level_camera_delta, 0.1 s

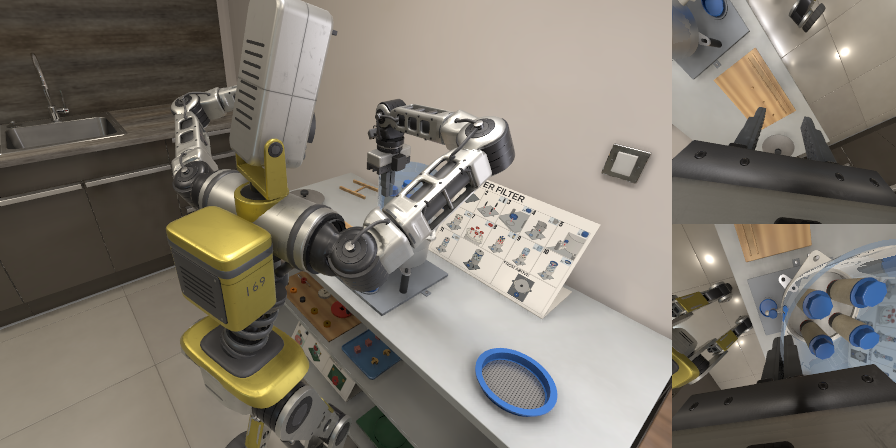R 149 441 890, 5 100 4, 79 -6 61, 3. L -120 415 1071, 1 100 -1, -99 1 14, 50. Base. Camera 767, 1 53 85, 100 -3 0

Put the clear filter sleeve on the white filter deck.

R501505501500500500498 L500500500 B500500500
